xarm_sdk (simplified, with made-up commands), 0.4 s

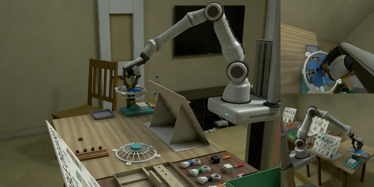R 588 -382 193, 4 -1 -100, 84 -54 5, 22, tips 21 45 176, 34 87 178, 9 90 178, -14 60 80, -31 59 73. Base. Camera 1097 1403 631, -29 -92 -26, -95 31 -1
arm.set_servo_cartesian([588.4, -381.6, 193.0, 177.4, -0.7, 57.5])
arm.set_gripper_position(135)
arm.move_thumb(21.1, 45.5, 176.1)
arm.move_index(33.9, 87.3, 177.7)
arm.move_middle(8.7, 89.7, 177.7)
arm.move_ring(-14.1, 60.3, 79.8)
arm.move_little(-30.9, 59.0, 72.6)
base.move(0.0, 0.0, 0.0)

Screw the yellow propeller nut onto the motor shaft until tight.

arm.set_servo_cartesian([589.6, -380.9, 194.0, 177.2, -0.2, 45.9])
arm.set_gripper_position(42)
arm.move_thumb(22.8, 53.1, 174.2)
arm.move_index(33.2, 83.7, 176.6)
arm.move_middle(8.6, 86.7, 176.3)
arm.move_ring(-14.3, 60.7, 79.3)
arm.move_little(-30.3, 59.0, 72.7)
base.move(0.0, 0.2, 0.0)
